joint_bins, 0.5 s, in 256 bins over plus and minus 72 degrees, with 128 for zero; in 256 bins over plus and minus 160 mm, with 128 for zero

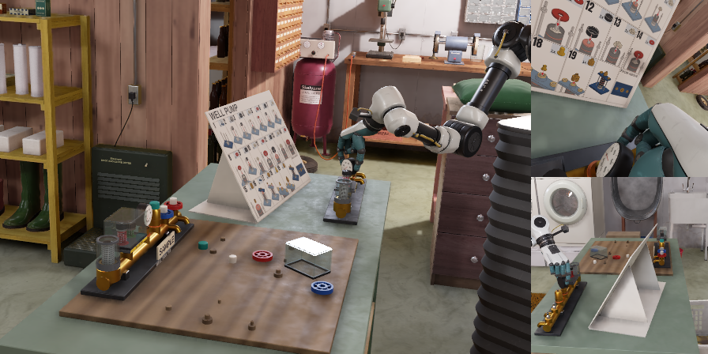R joints 30 4 80 -39 -108 79, 468 -403 992, 0 -3 -100, -9 -100 3, 26, tips 14 19 124, 14 76 126, 6 45 63, -10 43 56, -22 42 50. Torso joints 446. Base. Camera 1891 808 1482, -65 -71 -28, -75 66 4

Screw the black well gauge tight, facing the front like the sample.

118 132 146 141 140 97 102 127 108 130 126 148 131 128 127 133 128 127 130 128 127 130 128 128 128 128
